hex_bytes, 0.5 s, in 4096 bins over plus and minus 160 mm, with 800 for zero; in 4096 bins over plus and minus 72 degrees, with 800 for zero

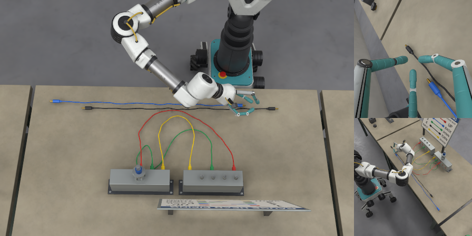R 340 1640 845, 77 64 7, -63 77 -5, 25, tips 0 -19 199, 16 10 199, -17 10 199. Base. Camera 1703, 2 90 43, 100 -2 0

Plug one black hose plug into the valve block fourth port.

7FF7F780A800800800DAE80080080080080080080080080080381B800
